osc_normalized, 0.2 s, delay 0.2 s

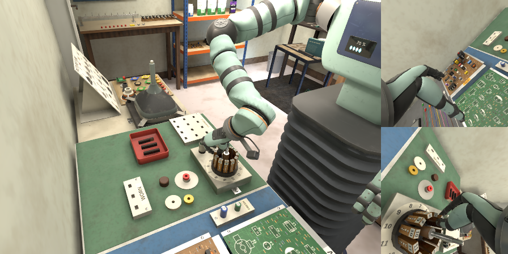R 421 -126 97, -28 -28 -92, 83 -55 -9, 0, tips 12 29 105, 13 47 106, 6 37 59. L 397 245 316, 0 0 -100, -100 0 0, 81, tips 13 10 103, 18 -89 104, 3 -90 105. Base. Camera 715 301 562, -36 -72 -59, -90 43 2

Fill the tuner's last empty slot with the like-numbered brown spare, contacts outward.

[0.007, -0.003, -0.016, 0.000, 0.000, 0.000, 1.00, -0.006, -0.013, 0.004, -0.006, 0.016, 0.008, 0.000, 0.000, 0.000, 0.000, 0.000, 0.000, 0.000, 0.000, 0.000, -1.00, 0.000, 0.000, 0.000, 0.000, 0.000, 0.000, 0.000, 0.000, 0.000, 0.000, 0.000, 0.000]
